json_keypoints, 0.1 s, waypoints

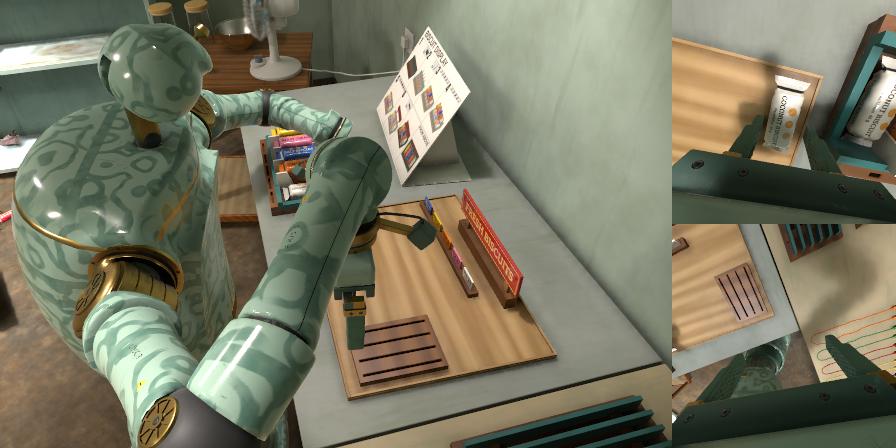R 370 -244 314, 0 0 -100, 0 -100 0, 110. L 381 257 61, 0 -1 -100, -13 99 -1, 56. Base. Camera 335 -679 838, 4 75 -66, 100 -8 -3
{"right": {"points": [370.4, -244.0, 433.9, 370.2, -179.0, 313.9, 370.2, -309.0, 313.9]}, "left": {"points": [381.9, 258.3, 181.3, 376.5, 294.9, 60.9, 386.5, 219.2, 61.7]}, "base": [0.0, 0.0, 0.000]}

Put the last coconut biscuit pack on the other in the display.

{"right": {"points": [371.1, -244.1, 434.2, 371.0, -179.2, 314.2, 371.0, -309.2, 314.2]}, "left": {"points": [381.3, 258.0, 159.2, 376.9, 294.7, 38.8, 386.6, 218.9, 39.5]}, "base": [0.0, 0.0, 0.001]}
